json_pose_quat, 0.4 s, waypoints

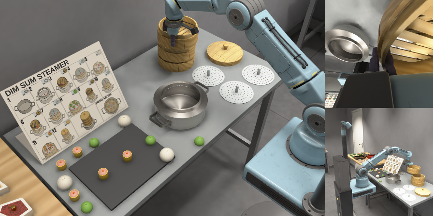R 730 -25 211, 0 0 -100, 50 -87 0, 10. Base. Camera -120 917 1085, 49 -51 -70, -72 -70 1
{"arm": {"position": [0.730, -0.025, 0.211], "rotation": [0.002, -0.966, -0.259, -0.001], "gripper": 0.010}, "base": [0.000, 0.000, 0.000]}

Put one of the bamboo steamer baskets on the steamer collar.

{"arm": {"position": [0.629, 0.075, 0.185], "rotation": [-0.001, -0.964, -0.265, -0.001], "gripper": 0.000}}
